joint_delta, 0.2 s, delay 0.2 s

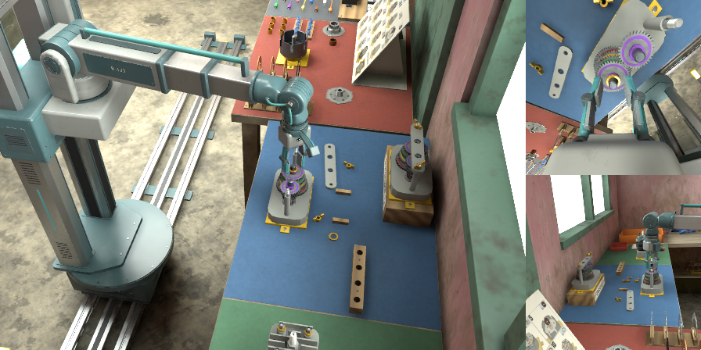R joints 13 93 100 100 -1 -92 37, 694 -156 123, 1 -1 -100, -77 -64 0, 35. Torso joints 628. Camera 788 -1183 1134, -12 69 -72, 99 17 0

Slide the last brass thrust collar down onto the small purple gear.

R523524524524500477497506
